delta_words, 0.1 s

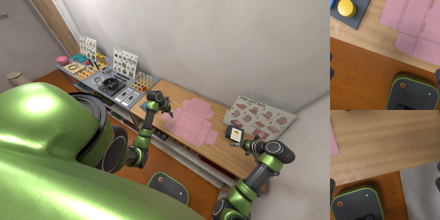R 489 706 191, 28 96 8, 75 -17 -63, 126, tips 0 -75 146, 12 74 147, -12 74 147. L -13 706 483, -8 96 28, 93 17 -34, 126, tips 0 75 145, 12 -74 147, -12 -74 147. Base. Head 30 54. Camera 972, 0 81 59, 100 0 0

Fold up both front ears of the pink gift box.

R left 1 up 1 away 1 L left 2 away 1 B507551488
